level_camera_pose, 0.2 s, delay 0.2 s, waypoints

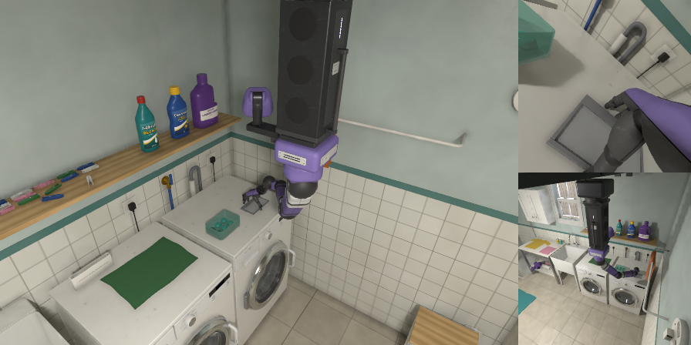R -46 1168 1563, -1 100 1, -82 -2 57, 93, tips 13 -20 118, 22 100 120, 4 116 117, -13 93 120, -28 112 91. Base. Camera 2027, 0 51 86, 100 0 0
R489792641499600501418498557093t500500500i500500500m500500500r500500500l500500500 B500500500

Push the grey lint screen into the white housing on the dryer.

R489792640498600501418497557093t495506501i500499501r501507499
